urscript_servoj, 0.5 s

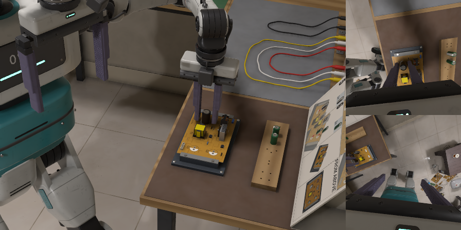R joints 138 12 -91 92 -42 97 -97, 305 5 318, 0 0 -100, 0 -100 0, 128. L joints -16 79 23 132 86 -101 -23, 300 384 43, 0 0 -100, 87 49 0, 32. Torso joints 272. Base. Camera 976 -418 877, -55 56 -62, 70 71 2
servoj([2.4156, 0.2133, -1.5858, 1.6101, -0.7344, 1.6908, -1.6960]) # right
rq_move(0) # right
servoj([-0.2819, 1.3850, 0.3950, 2.2969, 1.5023, -1.7705, -0.4053]) # left
rq_move(191) # left
set_torso([0.272])
set_base([0.000, 0.000, 0.0000])

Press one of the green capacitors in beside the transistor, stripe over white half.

servoj([2.4151, 0.2142, -1.5859, 1.6117, -0.7347, 1.6900, -1.6956]) # right
servoj([-0.2612, 1.4022, 0.4103, 2.2944, 1.5390, -1.7896, -0.3976]) # left
set_base([0.000, 0.000, -0.0003])
